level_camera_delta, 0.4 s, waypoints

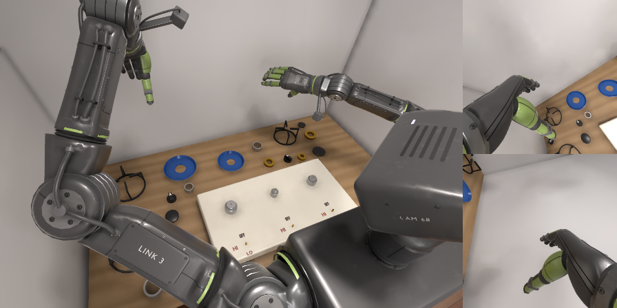R 189 473 757, -30 65 70, -90 -44 3, 96, tips 15 -12 123, 21 106 124, 4 106 125, -13 107 122, -28 104 102. L -196 314 497, 0 100 0, 37 0 -93, 96, tips 15 12 123, 21 -106 124, 4 -106 125, -13 -107 122, -28 -104 102. Base. Camera 799, 3 74 67, 100 -3 0

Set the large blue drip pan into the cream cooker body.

R550580486444528492500t500500500r500500500 L500501500 B500500500
